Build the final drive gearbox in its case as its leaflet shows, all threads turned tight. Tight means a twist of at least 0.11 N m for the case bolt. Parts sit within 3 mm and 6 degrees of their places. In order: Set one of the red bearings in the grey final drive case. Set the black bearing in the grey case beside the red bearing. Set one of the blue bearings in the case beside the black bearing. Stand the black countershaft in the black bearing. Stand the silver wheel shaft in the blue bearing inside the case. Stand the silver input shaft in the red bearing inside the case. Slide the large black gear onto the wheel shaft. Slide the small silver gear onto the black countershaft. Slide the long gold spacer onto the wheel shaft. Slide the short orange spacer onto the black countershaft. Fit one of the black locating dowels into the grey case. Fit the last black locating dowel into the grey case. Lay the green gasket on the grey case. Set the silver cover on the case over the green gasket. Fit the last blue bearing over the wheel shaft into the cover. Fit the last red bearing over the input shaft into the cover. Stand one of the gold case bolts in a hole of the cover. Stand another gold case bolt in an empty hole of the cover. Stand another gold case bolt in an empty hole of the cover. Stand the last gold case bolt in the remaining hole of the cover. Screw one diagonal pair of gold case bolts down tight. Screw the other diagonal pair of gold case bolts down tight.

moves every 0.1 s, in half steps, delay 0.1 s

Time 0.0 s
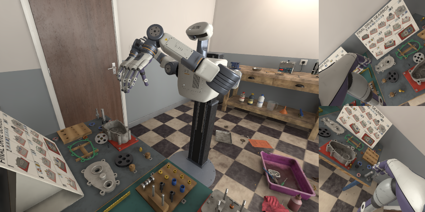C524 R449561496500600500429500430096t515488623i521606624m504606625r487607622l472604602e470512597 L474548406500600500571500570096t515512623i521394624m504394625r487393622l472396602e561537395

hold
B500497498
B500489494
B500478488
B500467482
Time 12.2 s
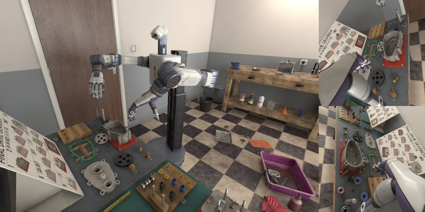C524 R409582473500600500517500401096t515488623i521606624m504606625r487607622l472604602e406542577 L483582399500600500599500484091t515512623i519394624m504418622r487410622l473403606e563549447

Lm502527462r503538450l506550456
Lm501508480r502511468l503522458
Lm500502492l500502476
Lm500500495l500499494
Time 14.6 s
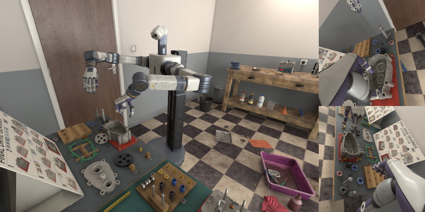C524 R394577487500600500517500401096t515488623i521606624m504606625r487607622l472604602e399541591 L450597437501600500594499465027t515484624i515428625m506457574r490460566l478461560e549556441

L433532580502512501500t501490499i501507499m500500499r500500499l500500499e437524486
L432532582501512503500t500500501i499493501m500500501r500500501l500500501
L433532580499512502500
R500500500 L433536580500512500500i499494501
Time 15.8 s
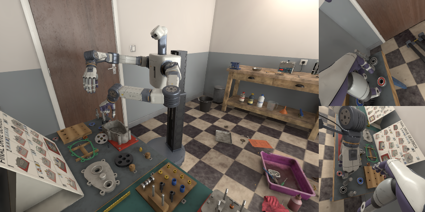C524 R394577487500600500517500401096t515488623i521606624m504606625r487607622l472604602e399541590 L417620474500600500584500446023t515480625i515427625m506457574r490460566l479461559e516572440

hold
hold
L500512500
L502526501
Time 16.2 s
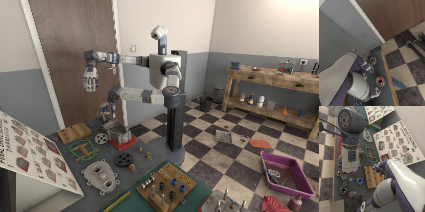C524 R394577487500600500517500401096t515488623i521606624m504606625r487607622l472604602e399541590 L417622474500600500584500446023t515480625i515427625m506457574r490460566l479461559e516573440

L502532501
L500528500
L499522502
L500516500498500499500
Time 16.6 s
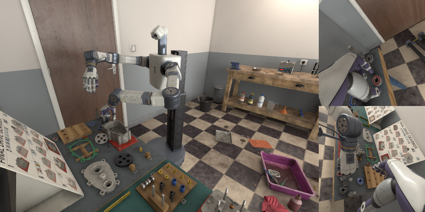C524 R394577487500600500517500401096t515488623i521606624m504606625r487607622l472604602e399541590 L417627475500600500584500446023t515480625i515427625m506457574r490460566l479461559e516575440

L500508500
L500504500
hold
hold
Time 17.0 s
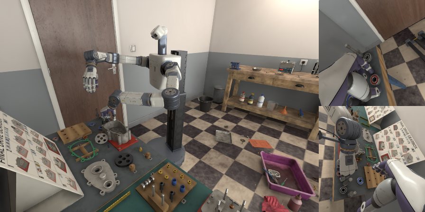C524 R394577487500600500517500401096t515488623i521606624m504606625r487607622l472604602e399541590 L417629475500600500584500446023t515480625i515427625m506457574r490460566l479461559e515576441

Lt500493500i500505500
hold
Lt500493500i500505500
Lt500494500i500506500
Lt500495500i500506500
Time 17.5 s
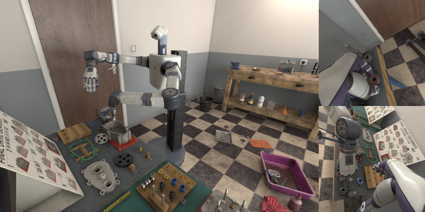C524 R394577487500600500517500401096t515488623i521606624m504606625r487607622l472604602e399541590 L417629475500600500584500446014t515473625i515431626m506457574r490460566l479461559e515576441

Lt500495500i500506500
Lt500497499i501505499
Lt500494498i501508498m500500497r500500497l500500498
L501492498
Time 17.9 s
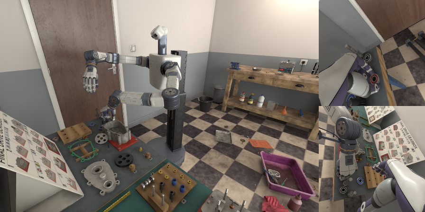C524 R394577487500600500517500401096t515488623i521606624m504606625r487607622l472604602e399541590 L417629475500600500584500446012t515471625i515432626m506457574r490460566l479461559e515576441

L501474498500502500500t500492498i501509498m500500497r500500497l501500497
L503446492500504500500m500500497r500500497
L507426483499506497500m500500497r500500497l501499498
L519420465498508496500
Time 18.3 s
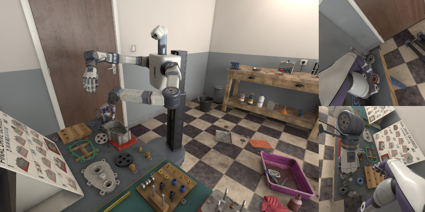C524 R394577487500600500517500401096t515488623i521606624m504606625r487607622l472604602e399541590 L418620473501600500583499444012t515471625i515433626m506456569r490460561l479461556e516573440

L533426441497510498500t501492498m500500497r500499498l500499498
L545448420498510499500
L552468407499510497500e551472493
L554488404498508496500
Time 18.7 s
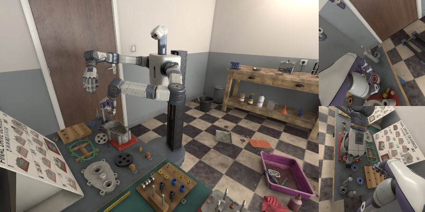C524 R394577487500600500516500401096t515488623i521606624m504606625r487607622l472604602e399541590 L425609460502600498579498439012t515471625i515433626m506456567r490459560l479460554e521568438

L554500404498508496500
L554510404498510496500
L554514404498510496500
L548520412497510498500
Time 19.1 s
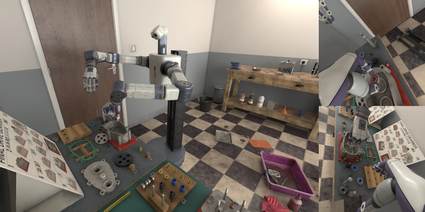C524 R394577487500600500516500401096t515488623i521606624m504606625r487607622l472604602e399541591 L437609440504600496575495434012t515471625i515433626m506457566r490459560l479460554e530565438

L540528428497508498500
L529534450498506499500
L518538471498504499500
L507530486
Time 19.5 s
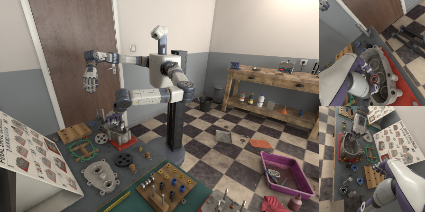C524 R394577487500600500517500401096t515488623i521606624m504606625r487607622l472604602e399541591 L445615427504600495571494430012t515471625i515433626m506457566r490459560l479460554e533565438

hold
hold
L499500502
hold
hold
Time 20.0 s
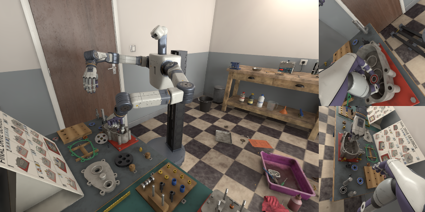C524 R394577487500600500517500401096t515488623i521606624m504606625r487607622l472604602e399541591 L446618426505600495571493430012t515471625i515433626m506457566r490459560l479460554e533566439

L502502501503500499500
L503506499
L501510498502500501500
L500512500
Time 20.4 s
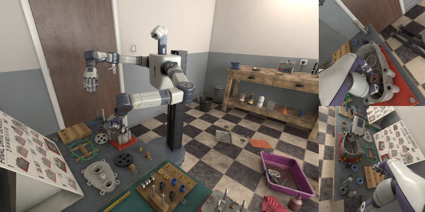C524 R394577487500600500517500401096t515488623i521606624m504606625r487607622l472604602e399541591 L446619426505600496571494430012t515471625i515433626m506457566r490459560l479460554e533566439

L500514500
L502516501
L500514500
L500510500
